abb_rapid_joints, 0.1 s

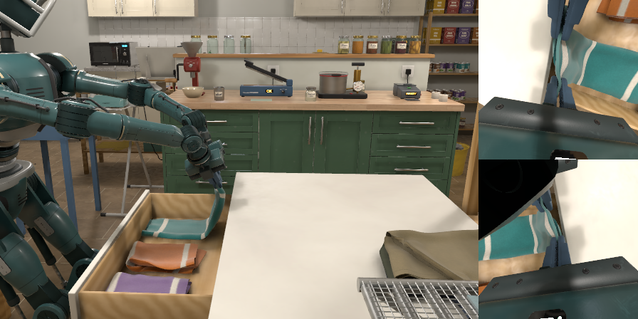R joints 82 17 -102 51 -65 42 -74, 662 -49 862, 31 51 -80, 93 1 36, 3. L joints 80 8 -96 52 76 -58 -43, 653 35 845, 37 -12 -92, -93 1 -37, 7. Torso joints 381. Base. Camera 793 -1320 1312, -5 96 -28, 100 5 0
T_ROB_R: MoveAbsJ [82.2,17.3,-102.2,51.4,-65.1,42.1,-73.9], vmax, fine, tool0;
T_ROB_R: g_MoveTo 2.7;
T_ROB_L: MoveAbsJ [80.2,8.1,-96.4,51.9,75.5,-57.8,-42.7], vmax, fine, tool0;
T_ROB_L: g_MoveTo 6.6;
Set_torso [381.3];
Set_base [0.0,0.0,0.0];

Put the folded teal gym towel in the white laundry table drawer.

T_ROB_R: MoveAbsJ [82.9,18.7,-102.7,54.6,-64.9,43.3,-71.3], vmax, fine, tool0;
T_ROB_R: g_MoveTo 0.2;
T_ROB_L: MoveAbsJ [80.2,9.3,-95.8,54.0,76.9,-60.1,-42.7], vmax, fine, tool0;
T_ROB_L: g_MoveTo 5.3;
